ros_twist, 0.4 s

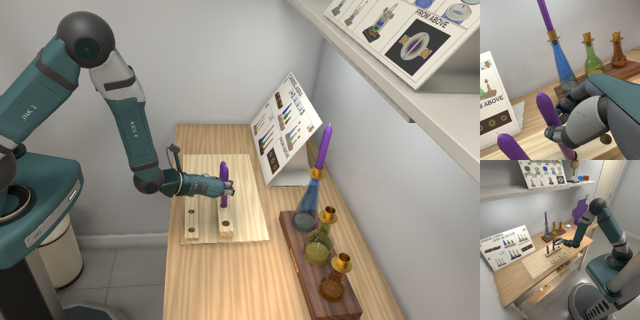R 503 303 142, 28 82 -50, 95 -32 0, 14, tips 15 32 124, 21 60 125, 4 61 125. Base. Camera 634 -458 793, -10 80 -59, 98 17 7

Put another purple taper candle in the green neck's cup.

twist: {linear: {x: 0.105, y: -0.044, z: 0.146}, angular: {x: 0.00, y: 0.00, z: -0.17}}
gripper: {position: 0.000}
thumb: {thumb_x: 0.000, thumb_y: 0.000, thumb_z: 0.000}
index: {index_x: 0.000, index_y: 0.000, index_z: 0.000}
middle: {middle_x: 0.000, middle_y: 0.000, middle_z: 0.000}
cmd_vel: {linear: {x: 0.000, y: 0.000}, angular: {z: 0.000}}
